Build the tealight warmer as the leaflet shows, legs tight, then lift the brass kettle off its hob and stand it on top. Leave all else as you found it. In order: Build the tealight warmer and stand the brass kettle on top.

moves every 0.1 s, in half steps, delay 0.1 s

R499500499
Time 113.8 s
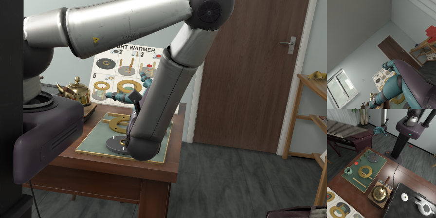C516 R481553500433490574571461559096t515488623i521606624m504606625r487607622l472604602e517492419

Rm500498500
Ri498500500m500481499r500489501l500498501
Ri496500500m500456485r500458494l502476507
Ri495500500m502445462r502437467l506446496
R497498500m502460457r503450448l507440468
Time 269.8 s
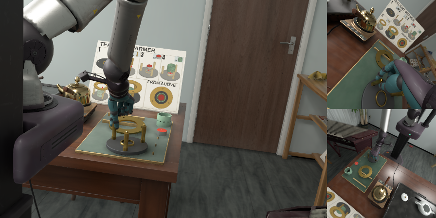C516 R470596541501600502507498600000t507538625i525551625m507545569r491542562l478540556e485468471

Rt509507498i496494497
Rt510508497
Rt510510497i496492496
Rt510511496
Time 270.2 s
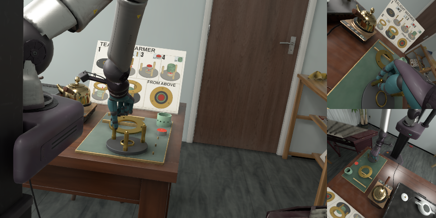C516 R470596541501600502507498600000t508536625i523553626m507545569r491542562l478540556e485468471

Rt510512496i497490496
Ri497489496
hold
Rt504500500i498502500
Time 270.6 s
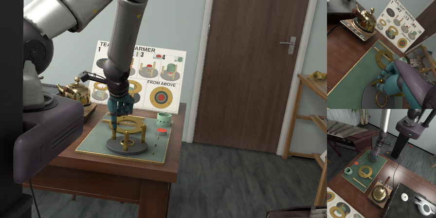C516 R470596541501600502507498600002t513533625i519556626m507545569r491542562l478540556e485468471

Rt502497500i499504500
Rt501496500i499505500
Rt498497499i502504499
Rt492500499i507501499
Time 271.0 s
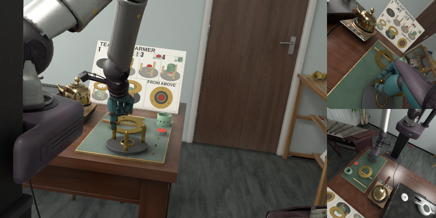C516 R470596541501600502507498600007t517530625i515560626m507545569r491542562l478540556e485468471

Rt488504500i511497500
Rt488506500i511494500
Rt494507500i505493500
Rt502509499i498491498
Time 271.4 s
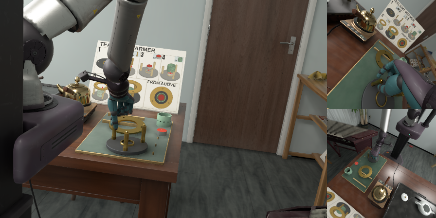C516 R470596541501600502507498600005t506532625i527559626m507545569r491542562l478540556e485468471

Rt509511499i494488497
Rt510512498i494489497
Rt511508499i496493498
Rt511508498
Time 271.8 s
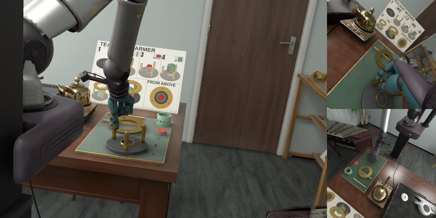C516 R470596541501600502507498600000t506537625i525552625m507545569r491542562l478540556e485468471

Ri497493496
Rt512510497i496493496
Rt512511496i496492496
Rt512512496i496491496
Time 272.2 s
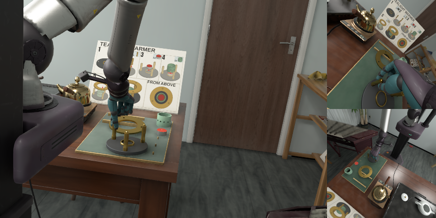C516 R470596541501600502507498600000t507535625i522554625m507545569r491542562l478540556e485468471

hold
hold
Rt508515495
Rt504499499i498503500
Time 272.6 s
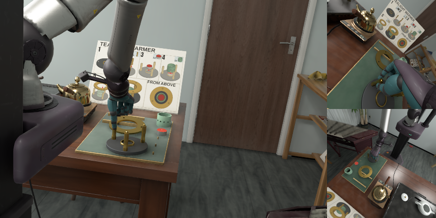C516 R470596541501600502507498600003t513533625i518556626m507545569r491542562l478540556e485468471

Rt505496499i498506500
Rt502496500
Rt495498500i504503500
Rt489502500i510499500
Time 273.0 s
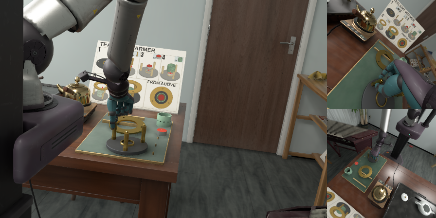C516 R470596541501600502507498600008t518530624i516561626m507545569r491542562l478540556e485468471

Rt487506500i512495500
Rt491507500i508493500
Rt499508500i501492499
Rt507511499i495489497
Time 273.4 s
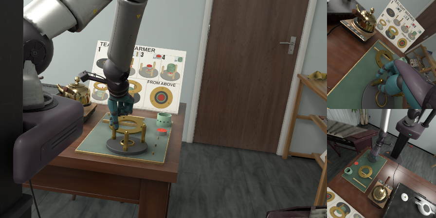C516 R470596541501600502507498600004t505533625i527559626m507545569r491542562l478540556e485468471

Rt510512498i493488496
Rt511508499i496493498
hold
Rt512508498i497493497
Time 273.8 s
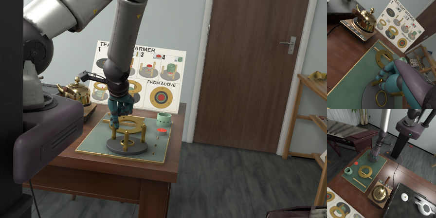C516 R470596541501600502507498600000t505538625i524552625m507545569r491542562l478540556e485468471

Rt512509497i496493496
Rt512510496i495492496
Rt512511496
Rt513512496i497491496
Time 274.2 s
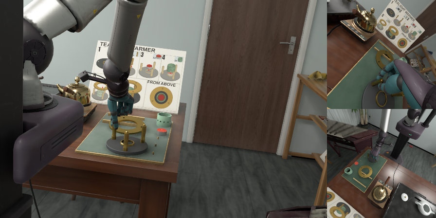C516 R470596541501600502507498600000t507535624i521554625m507545569r491542562l478540556e485468471

hold
hold
Rt500497500i498505501
Rt497490501i498509501
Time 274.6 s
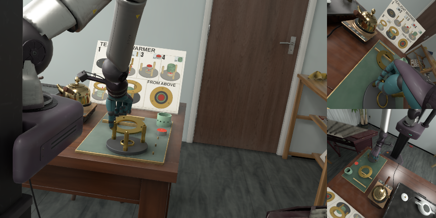C516 R469596541501600502506498600000t521539623i518553625m507545569r491542562l478540556e485468471

Ri498509501
Rt494494500i502505500
Rt490500500i508500500
Rt486504500i511496500
